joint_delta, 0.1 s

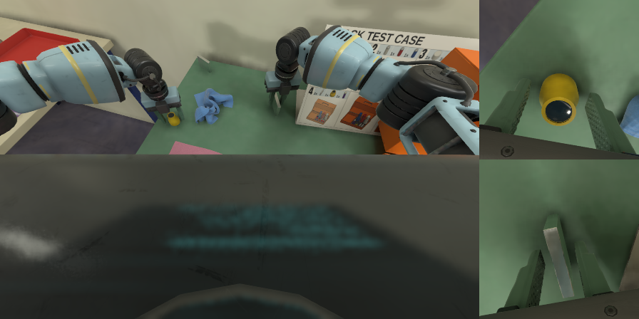R joints 94 20 -88 64 80 -82 37, 590 -143 39, 1 1 -100, 14 -99 -1, 34. L joints 101 42 -104 88 -94 72 -118, 521 258 24, 0 1 -100, 25 -97 -1, 60. Torso joints 475. Base. Head 0 66. Camera 125 0 522, 41 0 -91, 0 -100 0

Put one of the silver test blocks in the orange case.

R500499500500500500500497 L500500500500500500500496 B500500500 E501499
